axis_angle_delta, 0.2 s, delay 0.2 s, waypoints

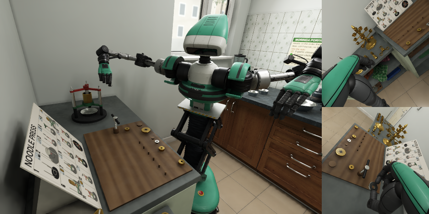R 387 -456 252, 1 0 -100, 54 84 1, 9, tips 18 29 107, 18 62 109, 6 45 63, -10 43 56, -22 42 51. L 322 411 322, 1 0 -100, -87 50 -1, 96, tips 15 12 123, 21 -106 124, 4 -106 125, -13 -107 122, -28 -104 102. Base. Camera 1003 339 539, -77 -51 -39, -57 82 5

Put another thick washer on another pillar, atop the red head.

right position: 0.3 -9.1 3.2; rotation: -0.02 0.01 -1.00 14.5; gripper: 0.0; thumb: 0.0 0.5 -0.3; index: 0.1 -0.7 -0.4; middle: 0.0 0.0 0.0; ring: 0.1 -0.1 0.0; little: 0.1 0.0 0.0
left position: 0.1 0.0 0.0; rotation: -0.37 -0.05 0.93 0.4
base: 0.0 0.0 0.1
